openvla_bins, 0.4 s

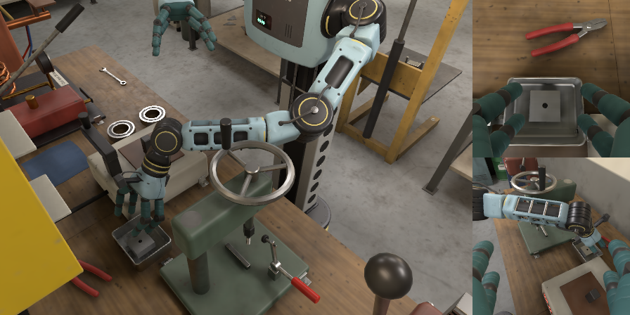R -121 -264 828, 22 95 -23, -96 16 -23, 112, tips 19 -66 131, 19 66 131, -19 66 131, -19 -66 131. L -236 143 824, -42 85 32, -68 -52 52, 58, tips 19 37 131, 19 -37 131, -19 -37 131, -19 37 131. Camera 1646, 0 -70 -71

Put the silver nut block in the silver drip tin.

128 128 128 128 128 128 255 128 128 128 128 128 128 128 128 128 128 128 128 133 82 119 128 128 128 132 128 128 128 128 128 128 128 128 128 128 128 128
